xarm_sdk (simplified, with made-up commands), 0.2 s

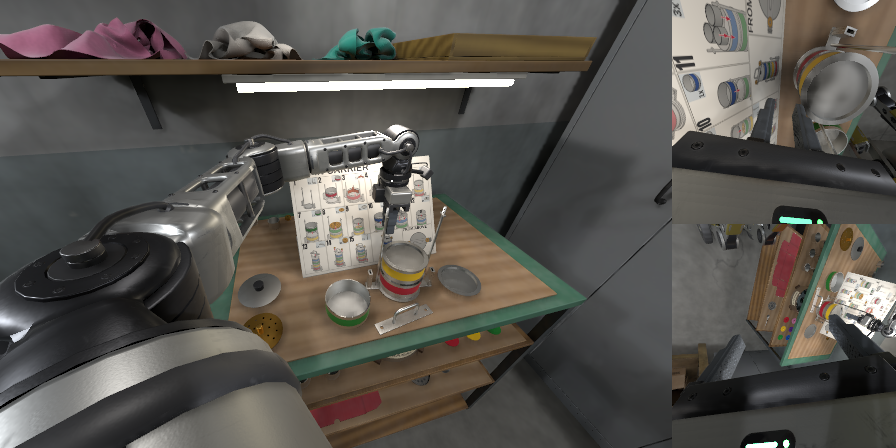R 223 -260 1267, 11 52 -85, -13 85 50, 110. L 511 330 1013, -1 -3 -100, -59 -81 3, 24. Base. Head 49 35. Camera 98 66 1354, 54 61 -58, 75 -66 0
right.set_servo_cartesian([223.0, -259.9, 1267.4, 149.3, 9.3, -176.7])
right.set_gripper_position(850)
left.set_servo_cartesian([510.8, 329.7, 1013.2, 178.5, -0.7, -36.0])
left.set_gripper_position(187)
base.move(0.0, 0.0, 0.0)
head.move(48.6, 35.5)

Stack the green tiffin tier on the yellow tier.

right.set_servo_cartesian([222.9, -259.7, 1267.5, 149.3, 9.3, -176.7])
left.set_servo_cartesian([484.8, 371.3, 1024.2, 178.5, -0.7, -31.0])
head.move(48.5, 35.5)
